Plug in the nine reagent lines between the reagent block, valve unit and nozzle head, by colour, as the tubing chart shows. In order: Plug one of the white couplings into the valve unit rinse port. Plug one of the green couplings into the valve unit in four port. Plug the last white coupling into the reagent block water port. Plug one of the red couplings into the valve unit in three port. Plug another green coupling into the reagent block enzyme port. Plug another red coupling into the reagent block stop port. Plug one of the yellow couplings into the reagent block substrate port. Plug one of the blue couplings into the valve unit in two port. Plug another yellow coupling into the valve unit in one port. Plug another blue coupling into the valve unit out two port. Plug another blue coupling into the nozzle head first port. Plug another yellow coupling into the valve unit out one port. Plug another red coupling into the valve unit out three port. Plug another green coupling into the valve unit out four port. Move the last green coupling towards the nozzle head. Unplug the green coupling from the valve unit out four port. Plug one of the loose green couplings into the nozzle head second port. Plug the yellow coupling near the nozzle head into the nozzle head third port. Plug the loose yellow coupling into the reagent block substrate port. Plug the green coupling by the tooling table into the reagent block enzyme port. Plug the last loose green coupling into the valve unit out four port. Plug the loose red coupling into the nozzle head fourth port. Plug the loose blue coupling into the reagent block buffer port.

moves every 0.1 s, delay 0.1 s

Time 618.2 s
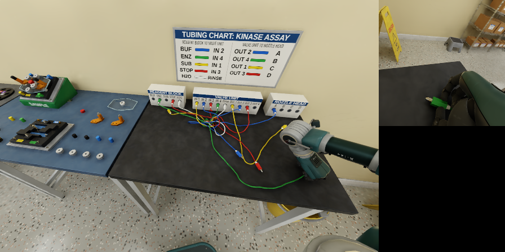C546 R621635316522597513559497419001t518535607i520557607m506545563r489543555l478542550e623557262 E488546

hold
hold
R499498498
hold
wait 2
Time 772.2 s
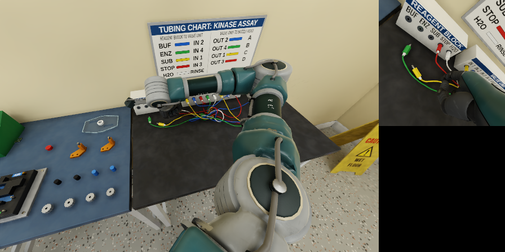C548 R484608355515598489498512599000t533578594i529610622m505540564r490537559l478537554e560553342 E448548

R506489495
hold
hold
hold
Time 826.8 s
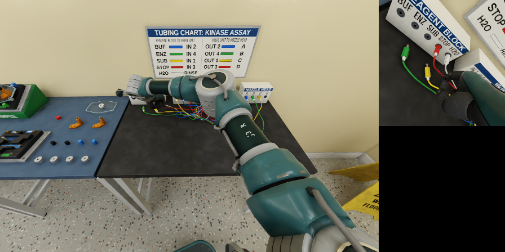C546 R461620391516598490515507599000t533578594i528610621m505540564r490537559l478537554e520552329 E480546

R498504501
R498504502
R498504501
R499504501
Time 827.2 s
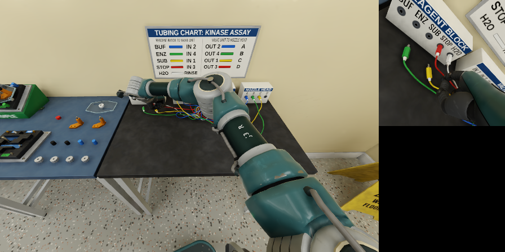C546 R460623392516598490515507599000t533578594i528610621m505540564r490537559l478537554e518554329 E480546

R499504501
R499505500
R499505499
R500505499
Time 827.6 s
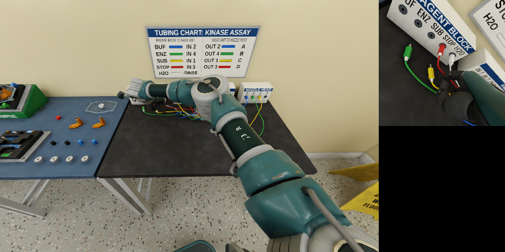C546 R460625393516598490515507599000t533578594i528610621m505540564r490537559l478537554e517555328 E480546

R500505498
R500505498
R500505499
R499505499
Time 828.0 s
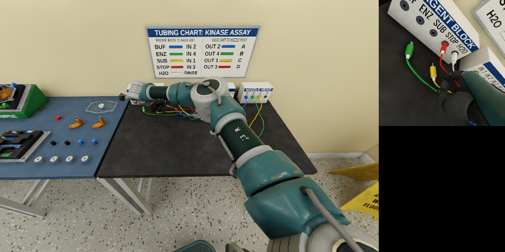C546 R460627393516598490515507599000t533578594i528610621m505540564r490537559l478537554e517556328 E480546

R499505498
R500505498
R500506499
R500506499
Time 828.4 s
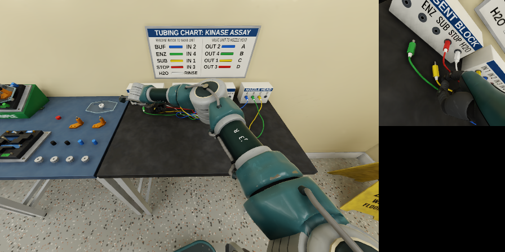C546 R460630393516598490515507599000t533578594i528610621m505540564r490537559l478537554e516558328 E480546

R499505498
R499504499
R500505499
R500499498
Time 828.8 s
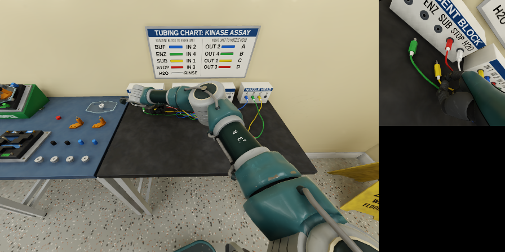C546 R460631394516598491515506599000t533578594i528610621m505540564r490537559l478537554e515559328 E480546

Ri502499500
hold
hold
hold
hold
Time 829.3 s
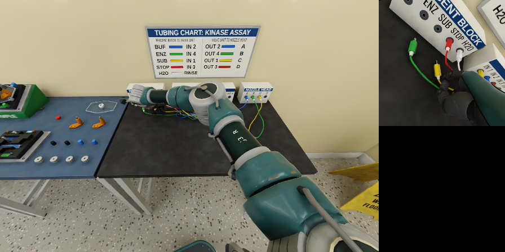C546 R460631393516598491516507599000t533578594i529610621m505540564r490537559l478537554e516559328 E480546

R499499491
R498499484
R498499481i500499500
R499499481
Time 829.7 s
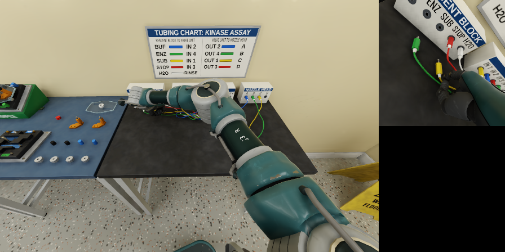C546 R459631388516598491515507599000t533578594i529609621m505540564r490537559l478537554e518557329 E480546

R499499480i499500500
R499499480
R499499481
R500499482
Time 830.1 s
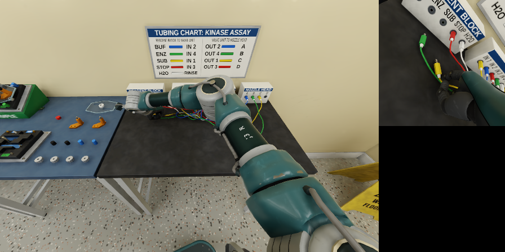C546 R459631381516598491515507599000t533578594i529610621m505540564r490537559l478537554e521555330 E480546

R501500481
R501500481
R501500481
R501499481
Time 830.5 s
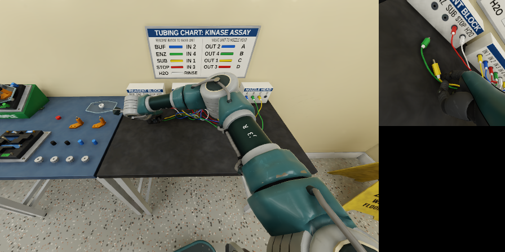C546 R460631373516598491515507599000t533578594i529610621m505540564r490537559l478537554e524554330 E480546

R500499481
R500499483
R500500489
Ri501500501
